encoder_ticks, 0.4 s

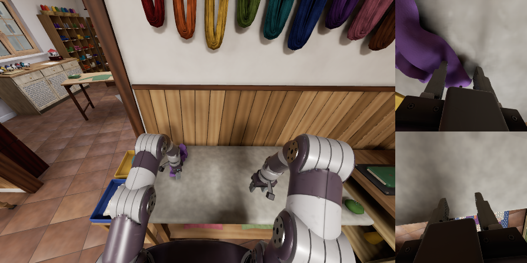R joints 22 11 33 108 6 24 -28, 386 -303 966, 8 1 -100, 0 -100 -1, 50. L joints -7 56 2 89 -2 32 -53, 533 144 876, 2 1 -100, -88 -47 -3, 49. Torso joints 740. Base. Camera 39 10 1629, 78 0 -63, 0 -100 1
2301,2169,2421,3277,2118,2326,1731,50,1971,2682,2066,3061,2021,2414,1444,49,740,0,0,2048

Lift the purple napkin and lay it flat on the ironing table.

2301,2169,2421,3277,2118,2326,1732,50,1980,2696,2060,3037,2023,2423,1435,37,740,0,0,2048
